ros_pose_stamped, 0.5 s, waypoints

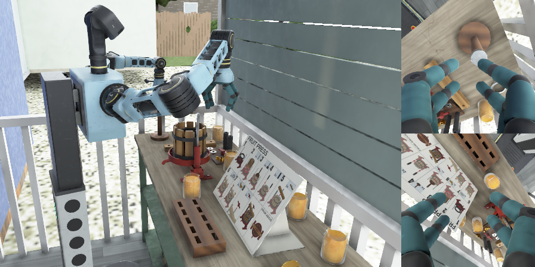R 389 -331 435, 0 0 -100, -62 79 0, 57, tips 19 -37 131, 19 37 132, -19 36 131, -19 -36 131. L 496 508 244, 0 -2 -100, 68 74 -2, 24, tips 19 20 131, 19 -20 131, -19 -20 131, -19 20 131. Base. Camera -222 -1306 742, 45 82 -34, 88 -48 2
right_pose: {position: {x: 0.3885, y: -0.3313, z: 0.4348}, orientation: {x: -0.327, y: 0.945, z: -0.001, w: 0.001}}
right_gripper: {position: 0.0572}
right_thumb: {thumb_x: 0.0186, thumb_y: -0.0366, thumb_z: 0.1312}
right_index: {index_x: 0.0186, index_y: 0.0368, index_z: 0.1315}
right_middle: {middle_x: -0.0186, middle_y: 0.0360, middle_z: 0.1309}
right_ring: {ring_x: -0.0186, ring_y: -0.0362, ring_z: 0.1307}
left_pose: {position: {x: 0.4956, y: 0.5077, z: 0.2435}, orientation: {x: 0.362, y: 0.932, z: -0.008, w: 0.001}}
left_gripper: {position: 0.0241}
left_thumb: {thumb_x: 0.0186, thumb_y: 0.0202, thumb_z: 0.1312}
left_index: {index_x: 0.0186, index_y: -0.0201, index_z: 0.1310}
left_middle: {middle_x: -0.0186, middle_y: -0.0202, middle_z: 0.1311}
left_ring: {ring_x: -0.0186, ring_y: 0.0199, ring_z: 0.1309}
base: {forward: 0.0000, left: 0.0000, turn_left: 0.000}

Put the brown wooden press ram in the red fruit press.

right_pose: {position: {x: 0.3884, y: -0.3314, z: 0.4348}, orientation: {x: -0.327, y: 0.945, z: 0.000, w: 0.000}}
right_gripper: {position: 0.0568}
right_thumb: {thumb_x: 0.0186, thumb_y: -0.0364, thumb_z: 0.1312}
right_index: {index_x: 0.0186, index_y: 0.0369, index_z: 0.1315}
right_middle: {middle_x: -0.0186, middle_y: 0.0363, middle_z: 0.1309}
right_ring: {ring_x: -0.0186, ring_y: -0.0366, ring_z: 0.1307}
left_pose: {position: {x: 0.5006, y: 0.5334, z: 0.2406}, orientation: {x: 0.346, y: 0.938, z: 0.001, w: -0.001}}
left_thumb: {thumb_x: 0.0186, thumb_y: 0.0199, thumb_z: 0.1317}
left_index: {index_x: 0.0186, index_y: -0.0200, index_z: 0.1315}
left_middle: {middle_x: -0.0186, middle_y: -0.0205, middle_z: 0.1312}
left_ring: {ring_x: -0.0186, ring_y: 0.0198, ring_z: 0.1312}
base: {forward: 0.0001, left: 0.0002, turn_left: 0.000}
